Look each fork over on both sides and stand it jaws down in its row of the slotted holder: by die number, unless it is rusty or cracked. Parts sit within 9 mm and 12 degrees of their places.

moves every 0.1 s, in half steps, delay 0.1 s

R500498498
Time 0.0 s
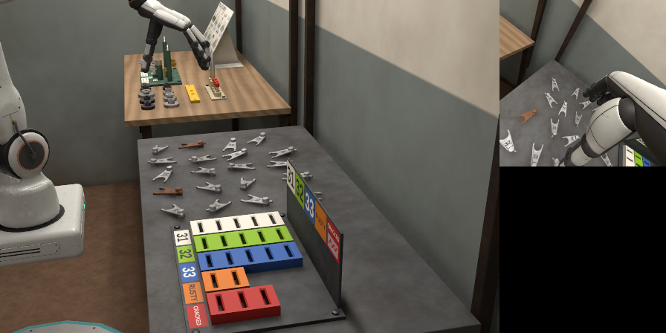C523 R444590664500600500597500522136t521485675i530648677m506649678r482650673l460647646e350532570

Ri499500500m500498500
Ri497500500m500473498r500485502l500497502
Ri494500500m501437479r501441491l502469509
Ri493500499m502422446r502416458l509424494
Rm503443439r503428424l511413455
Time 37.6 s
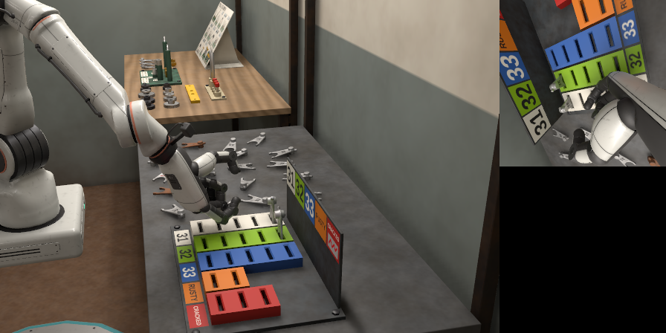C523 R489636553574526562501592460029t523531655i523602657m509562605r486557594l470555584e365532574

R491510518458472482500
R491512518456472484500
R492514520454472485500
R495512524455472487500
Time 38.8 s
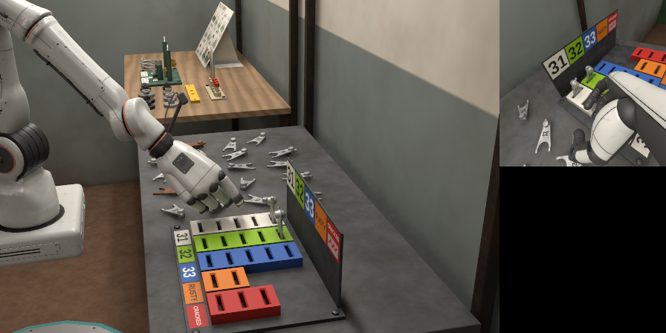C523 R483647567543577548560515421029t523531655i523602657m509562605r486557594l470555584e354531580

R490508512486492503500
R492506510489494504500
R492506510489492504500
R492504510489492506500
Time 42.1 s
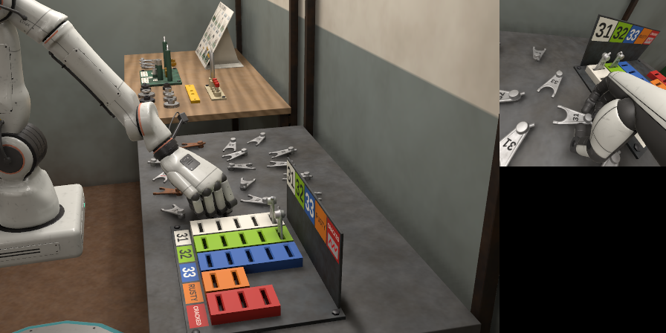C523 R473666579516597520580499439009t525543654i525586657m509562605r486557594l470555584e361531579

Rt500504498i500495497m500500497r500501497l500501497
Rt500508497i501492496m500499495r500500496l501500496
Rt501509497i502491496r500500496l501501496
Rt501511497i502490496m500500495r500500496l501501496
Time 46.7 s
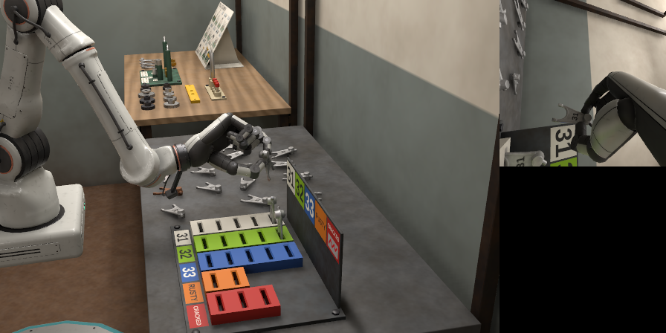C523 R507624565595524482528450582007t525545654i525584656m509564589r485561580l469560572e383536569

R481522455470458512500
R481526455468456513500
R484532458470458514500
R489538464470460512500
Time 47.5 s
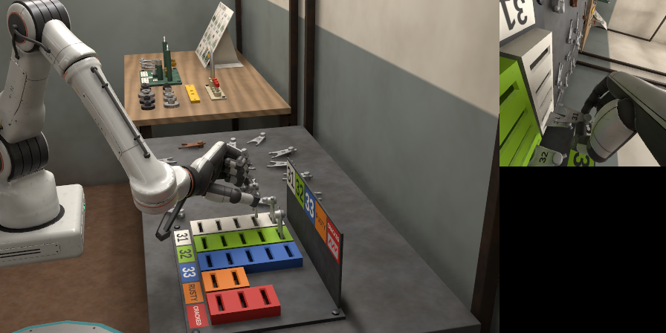C523 R501639552590538521483486598007t525545654i525584656m509564589r485561580l469560572e392543552

hold
hold
hold
R498498502
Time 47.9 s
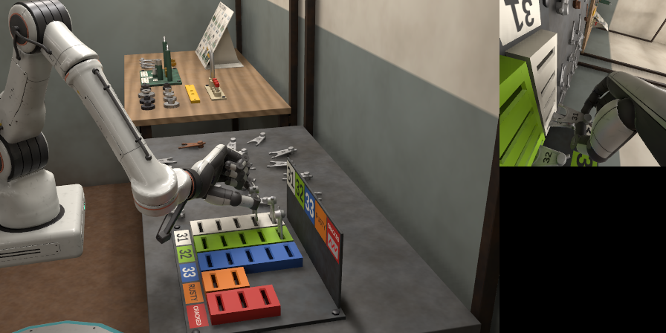C523 R501640552590538521483487598007t525545654i525584656m509564589r485561580l469560572e392543552

hold
R498498502
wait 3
R498500500498500500500
R498504500496502501500
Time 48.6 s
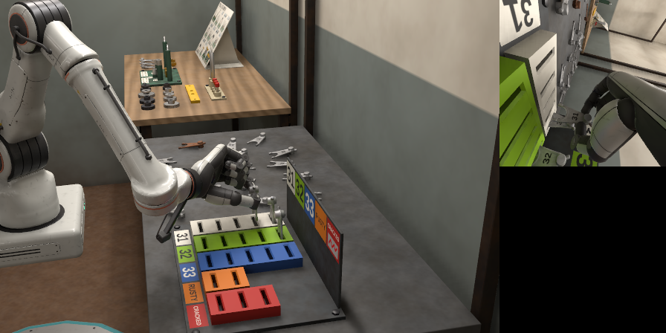C523 R501640552590538521483487598007t525545654i525584656m509564589r485561580l469560572e392543552

R496508503496502501500
R498510502
R498508500
R498508500
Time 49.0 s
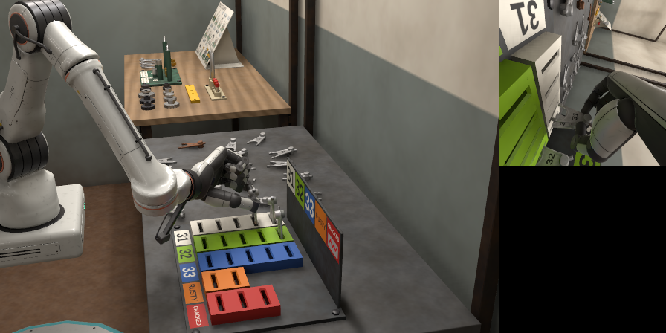C523 R501642552590539519484489598007t525545654i525584656m509564589r485561580l469560572e392543552

R498510500
R498510500
R498510500
R498510500
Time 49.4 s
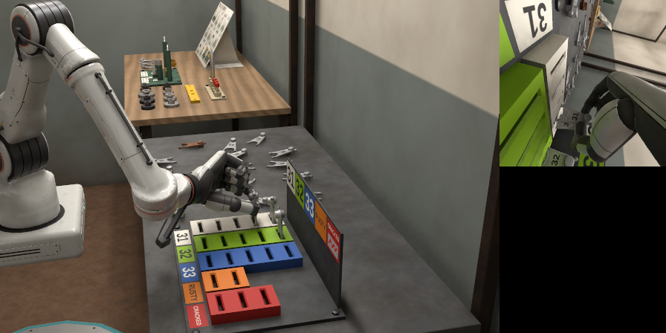C523 R500645552590539519484489598007t525545654i525584656m509564589r485561580l469560572e393544551

R500510500
R500508500
R498508500
R498506502
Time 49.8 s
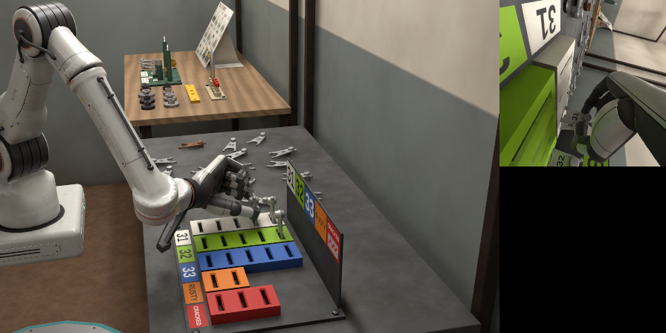C523 R501647552590539519484489598007t525545654i525584656m509564589r485561580l469560572e394545550

R498504500
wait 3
R498500502t501507497i501493497
Rt500501500i500499500
Rt500499500i500501500
Rt500499500i500501500
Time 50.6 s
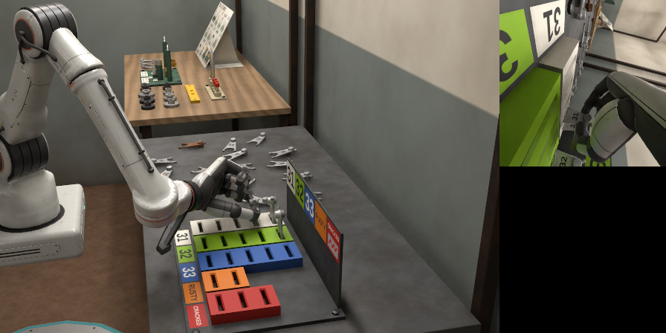C523 R500648552590539519484489598008t525545654i525585657m509564589r485561580l469560572e395546550

R500498500t500498499i500502499
Rt500498499i500502499
Rt500492501i499509499m500499505r500499502l501498503
R496496501t499488502i498513500m500498510r500499505l500498505
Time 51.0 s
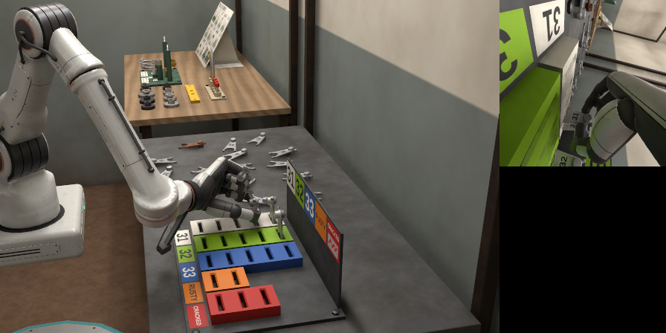C523 R501648552590539519484489598012t525542654i525588656m509564589r485561580l469560572e395546550

R485486499t498490502i498513501m500498512r501496507l501497508
R473470495t499495500m499499510r500498508l501498507
R451446491m499500507r500500506l500500504
R438420488r500500506l501500502
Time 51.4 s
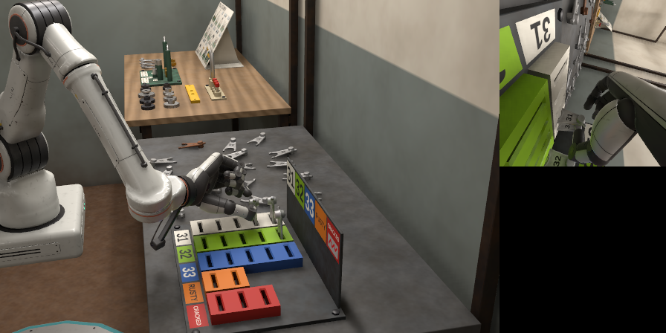C523 R497644552590539519484489598029t523532656i523602657m509562602r486557588l469556581e392544551

R445398489m500500502r500500503l501500502
R460388494r500500503l501499503
R473384497m500500501r500500502
R482388500
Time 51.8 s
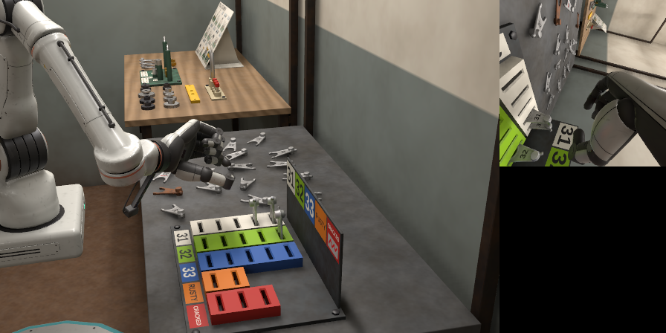C523 R486622549590539519484489598029t523531655i523602657m509562605r486558593l470556583e376536561

R487414498
R491446498
R498474498
hold
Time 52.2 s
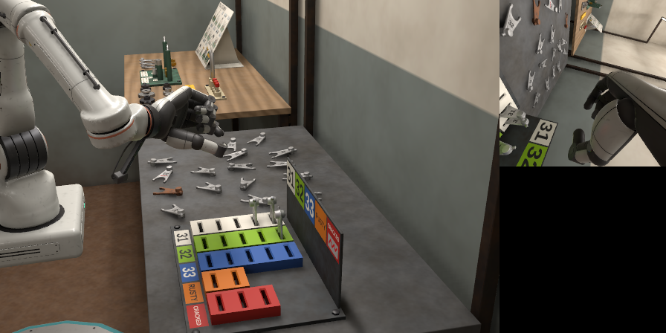C523 R483606549590540519484489598029t523531655i523602657m508562605r486557594l470556584e368533569

hold
hold
B501501500
B507506498
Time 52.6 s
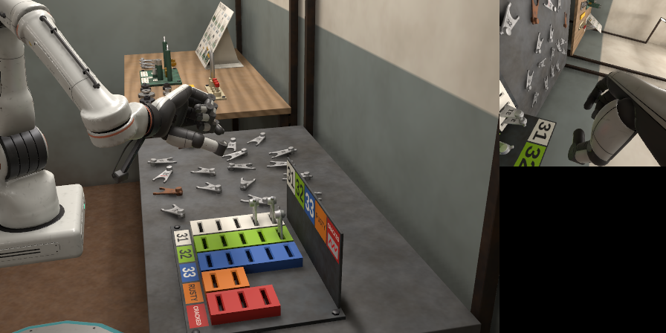C523 R483606549590539519484489598029t523531655i523602657m508562605r486557594l470556584e367533569

R498498502 B518516495
B530525491
B536530490
B533529491
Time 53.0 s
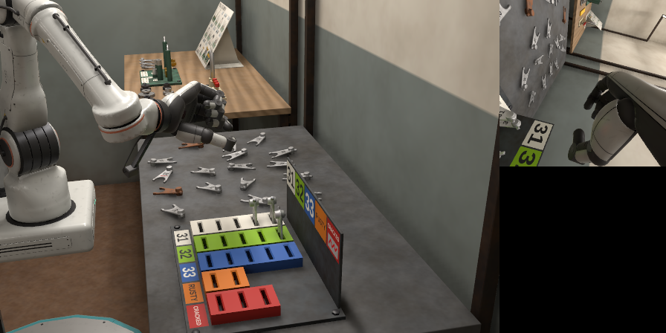C523 R490606556590539518486489598029t523531655i523602657m508562605r486557594l470556584e373533576

B525522493
B513511496
hold
hold
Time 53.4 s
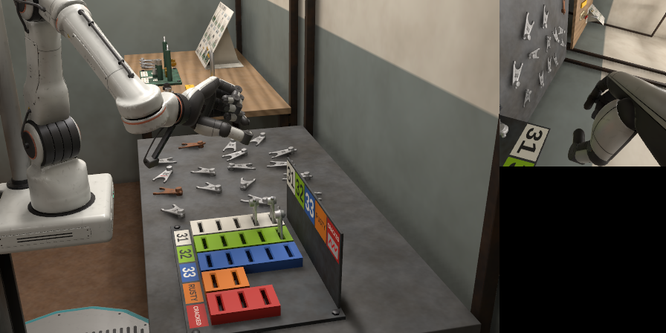C523 R497606564591539516488489599029t523531655i523602657m508562606r486557594l470556584e382533587

hold
hold
R500500502
hold
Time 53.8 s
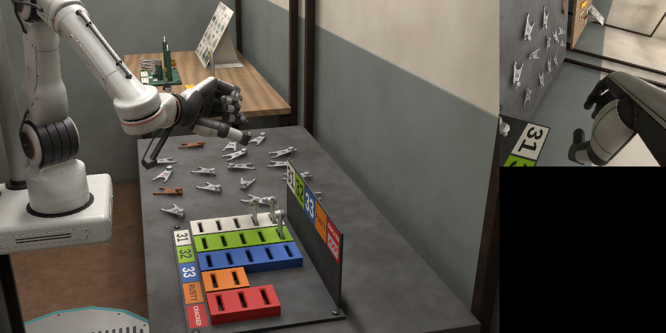C523 R496606563591539516488489599029t523531655i523602657m508562606r486557594l470556584e381533587

hold
R503504516499496504500
R509510535498490509500
R511520563493482518500
R507530586489476527500
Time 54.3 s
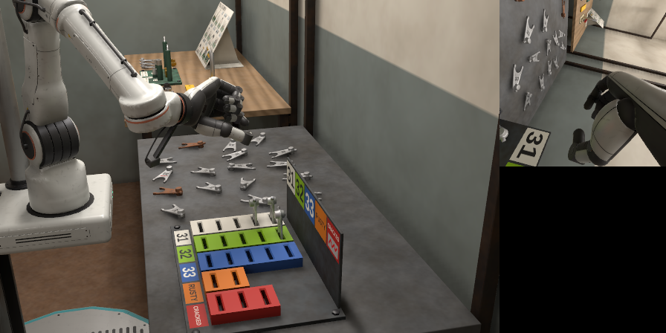C523 R497607567589542519484489598029t523531655i523602657m508562606r486557594l470556584e382533587

R504534601485472529500
R503536607484470532500
R503532607482470532500
R505530607482470532500
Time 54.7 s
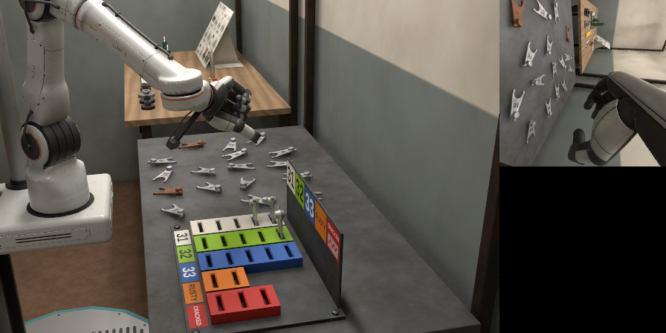C523 R498616588572562529467494594029t523531655i523602657m508562606r486557594l470556584e385533589

R506530611482468534500
R507528609484468534500
R508526611484470534500
R508528613484472534500
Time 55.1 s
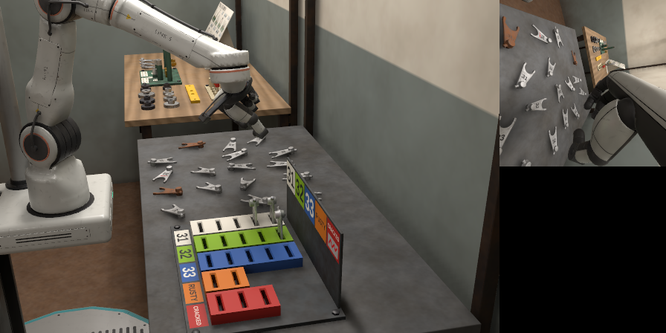C523 R498624612547582532447496585029t523531655i523602657m508562606r486557594l470556584e395535591

R504530613482472532500
R503534616482470532500
R498536615482472530500
R493538616479474529500
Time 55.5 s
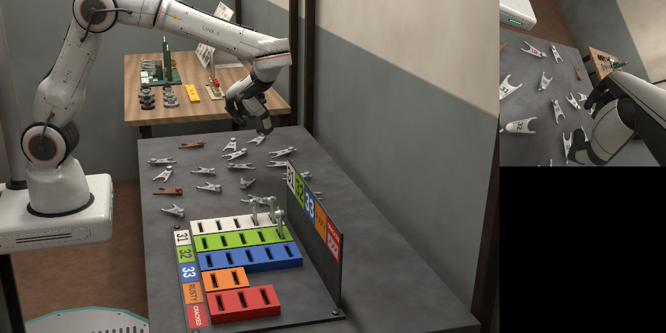C523 R498631636517595526431493572029t523531655i523602657m508562606r486557594l470556584e414542598

R486540615476474525500
R482542614476474523500
R478544615477474519500
R474546613476474515500
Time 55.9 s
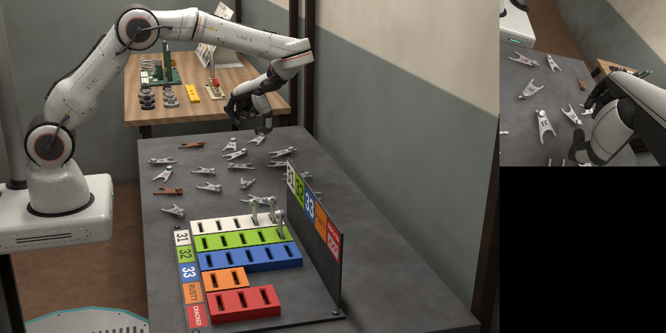C523 R495641660494599508420490559029t523531655i523602657m508562606r486557594l470556584e431557614

R471544610476476511500
R467540609476476505500
R462538607480478500500
R464534597483482497500
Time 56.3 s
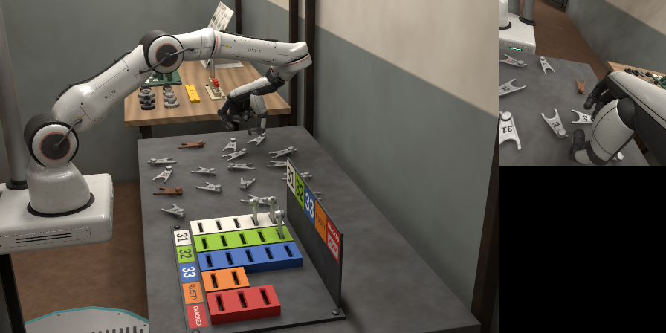C523 R488651684485598487410492543029t523531655i523602657m508562606r486557594l470556584e439577635

R473530569489488496500
R482524540495494495500
R493510514
hold
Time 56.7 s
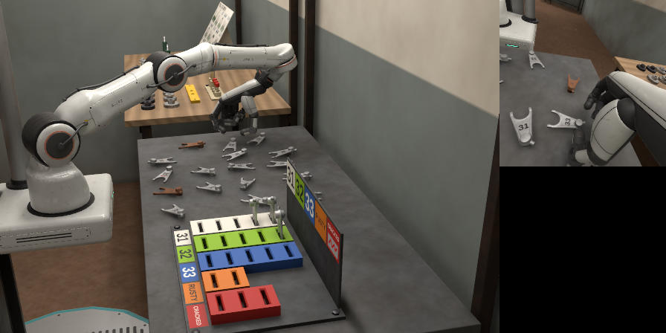C523 R483658699490596475406499535029t523531655i523602657m508562606r486557594l470556584e439591647

hold
hold
hold
hold
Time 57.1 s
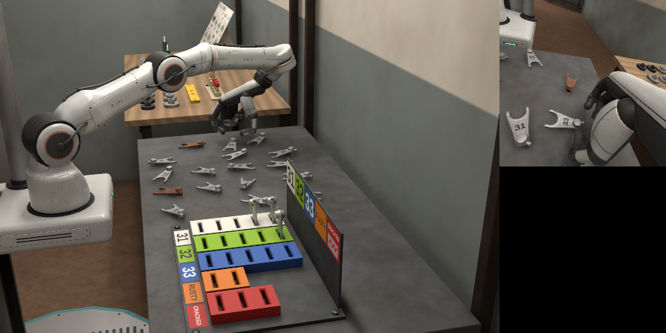C523 R483658700490597476406499535029t523531655i523602657m508562606r486557594l470556584e439591648

R499498494
R498498492
hold
hold
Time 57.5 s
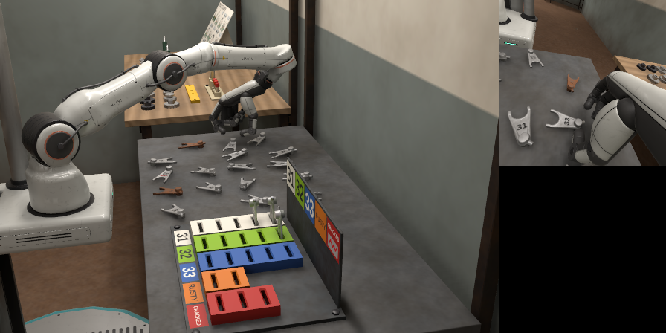C523 R483658699490597476406499535029t523531655i523602657m508562606r486557594l470556584e438590647

R499506494t500501499i500498499
R498516488t501505499i501495499
R497526484
R497528486t501506500i501495500
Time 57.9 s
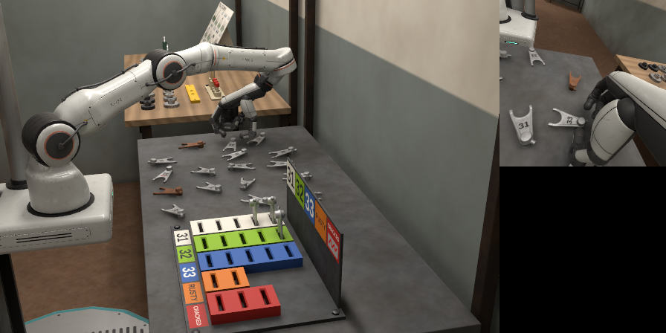C523 R483661698490597476406499535025t524534654i524599656m508562606r486557594l470556584e438589647

R496524491t500505500i500495500
R496516493
Ri500495500
Rt500502500i500495500
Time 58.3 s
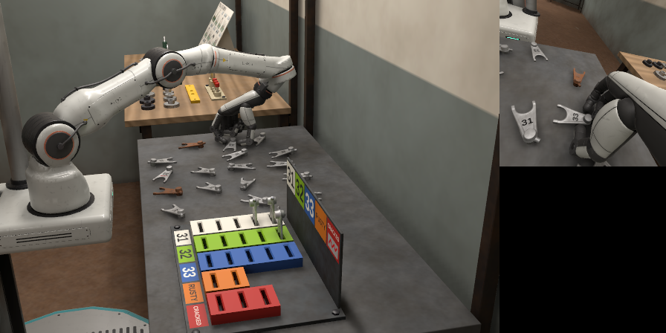C523 R482666696490597476406499535017t524540654i524594656m509562605r486557594l470556584e438588646

hold
Rt500502500i500495500
R498500498t500503500i500495500
Ri501495500
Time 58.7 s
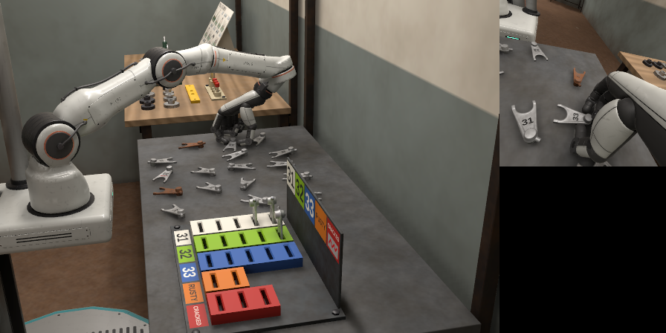C523 R482666696490597476406499535012t524542654i525589657m509561605r486557594l470556584e438587646

Rt500503500i501495500
Rt500503500i501495500
Rt500501500i500498499r500500499
Rt501505498i501495497m500500496r500500496l501500497
Rt501509496i501491495
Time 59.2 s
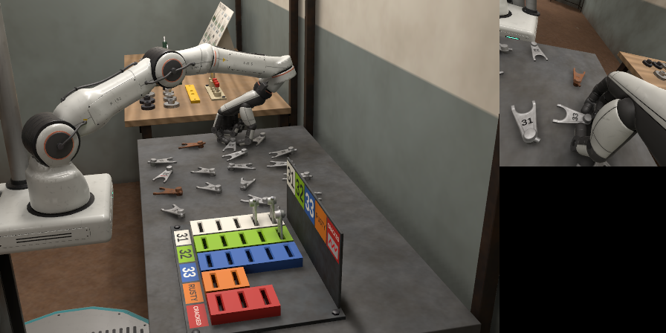C523 R482666696490597476406499535008t524544655i526585657m509562605r486557594l470556584e438587646

Rt501508497i501492496m500500495r500500496l501501496
Rt500505499i500494498m500500495r500500496l501501496
Rt500504499i501496498r500500496
Rm500500496r500500496l500501497
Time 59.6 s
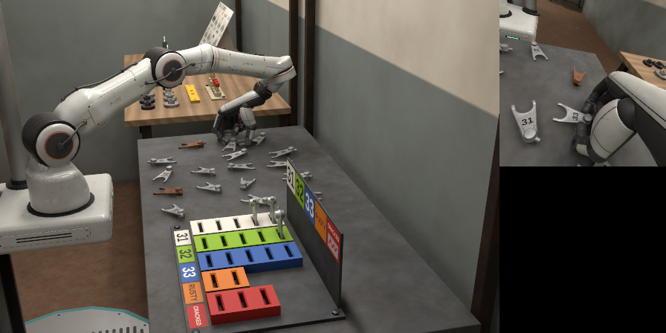C523 R482666696490597476406499535007t525545654i525585656m509562600r486557589l470556580e438587646

Ri501495498m500500496r500501496l500501497
Rm500500496r500501496l500501497
Rm500500496r499501496l500501497
Rm500501496r499501496l500501497
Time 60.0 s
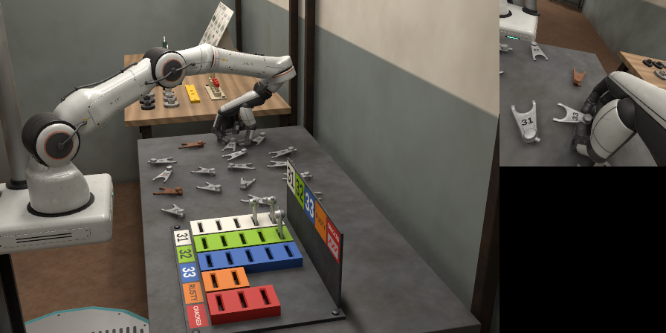C523 R482666696490597476406499535007t525545654i525585656m509562594r486558584l470558576e438587646

hold
hold
R499494496m500501498r500502499l500501499
R499490494
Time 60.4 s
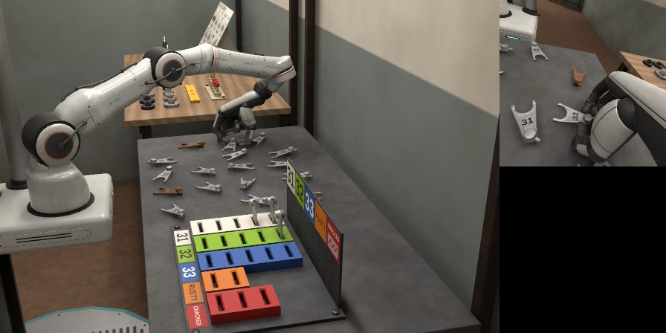C523 R482666696490597476406499535008t525545654i525585656m509563590r486559580l469559573e438587646

R500482492502500500500
R500476490504500497500
R503470483507500496500
R505466475509500496500t500505498r499501499
